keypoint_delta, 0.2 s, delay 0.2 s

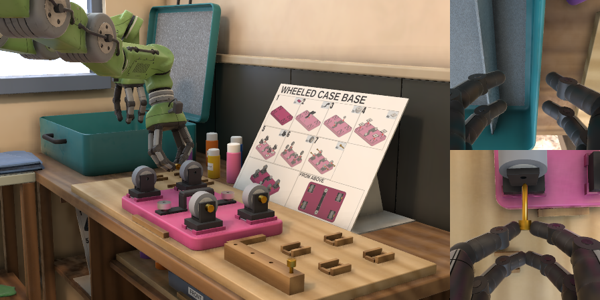R -121 318 1471, 18 94 -30, -85 0 -52, 8, tips 18 -11 146, 18 12 146, -18 5 144, -18 -5 143. L -270 248 1797, 0 100 0, 53 0 -85, 43, tips 18 30 146, 18 -29 146, -18 -29 146, -18 29 146. Base. Camera 404, 0 19 98, 100 0 0

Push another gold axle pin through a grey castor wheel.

R500499499494500495507500503t500518491i501475488m500481489r500520489 L500500500502500496497500504i500500500m500500500r500500500 B500500500
